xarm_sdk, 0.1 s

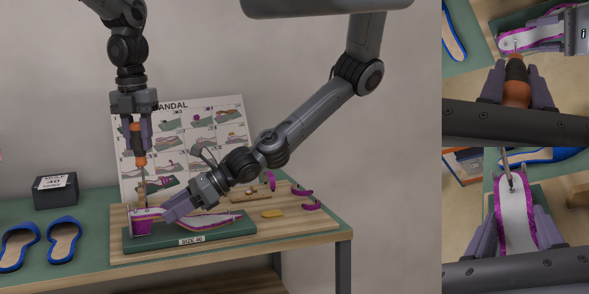R 411 41 78, 55 71 -45, 79 -61 0, 50. L 442 78 248, 0 -1 -100, -89 -47 0, 30. Base. Camera -415 716 504, 67 -70 -25, -74 -67 -7
right.set_servo_cartesian([411.0, 40.7, 77.9, 179.9, -63.3, 52.2])
right.set_gripper_position(453)
left.set_servo_cartesian([442.3, 77.8, 247.8, 179.8, -0.3, -62.3])
left.set_gripper_position(270)
base.move(0.0, 0.0, 0.0)

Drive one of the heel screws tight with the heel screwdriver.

right.set_servo_cartesian([410.8, 40.9, 78.0, 180.1, -63.2, 52.0])
right.set_gripper_position(424)
left.set_servo_cartesian([442.1, 78.8, 247.8, 179.8, -0.3, -34.3])
left.set_gripper_position(224)
base.move(0.0, 0.1, 0.0)
